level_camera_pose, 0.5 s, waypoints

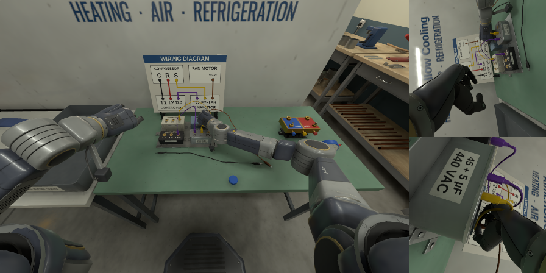R 23 500 592, 30 42 85, -93 -7 36, 0, tips 15 37 106, 18 58 109, 7 45 63, -10 43 56, -22 42 51. L -268 320 338, -44 64 62, -79 5 -61, 15, tips 17 -26 107, 17 -68 108, 6 -44 74, -10 -40 65, -21 -38 59. Base. Camera 570, 0 74 67, 100 0 0
R506625398530542585407493536000t500500500i500500500m500500500r500500500l500500500 L433580335456564562421505439015t500500500i500500500m500500500r500500500l500500500 B500500500

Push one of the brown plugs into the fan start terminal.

R506625398530542585407494536000t506523484i506473480
